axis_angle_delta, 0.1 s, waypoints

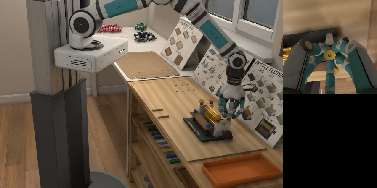R 691 126 123, 0 0 -100, -42 -91 0, 19, tips 0 -19 146, 17 -5 146, 10 14 146, -10 14 146, -17 -6 146. Base. Camera 838 -1255 792, -35 85 -40, 92 39 3

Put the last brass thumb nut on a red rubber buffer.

position: 0.1 0.0 -0.1; rotation: 0.00 0.00 -1.00 35.8; gripper: 0.4; thumb: 0.1 1.3 -0.6; index: -1.8 0.5 -1.0; middle: -0.9 -1.1 -0.8; ring: 1.0 -1.8 -1.2; little: 1.8 0.8 -1.1
base: 0.0 0.0 0.0
